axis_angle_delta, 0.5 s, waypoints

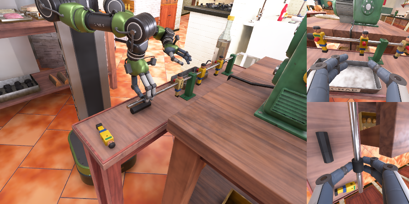R 553 41 116, 41 8 -91, 89 16 42, 18, tips 0 -18 144, 12 18 146, -12 18 146. L 363 410 117, 92 16 -35, 17 -99 0, 46, tips 0 32 145, 12 -31 147, -12 -31 147. Base. Camera 983 -238 466, -65 48 -58, 55 83 6

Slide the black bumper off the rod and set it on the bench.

right position: 1.0 -11.2 -0.2; rotation: -0.45 0.88 -0.16 1.2; gripper: 0.3; thumb: 0.0 2.4 -1.2; index: 0.0 -2.0 -0.8; middle: 0.0 -2.0 -0.8
left position: 0.0 -0.2 0.1; rotation: 0.94 0.30 0.12 0.1; gripper: 4.6; thumb: 0.0 0.0 0.0; index: 0.0 0.0 0.0; middle: 0.0 0.0 0.0
base: 0.0 0.0 0.0
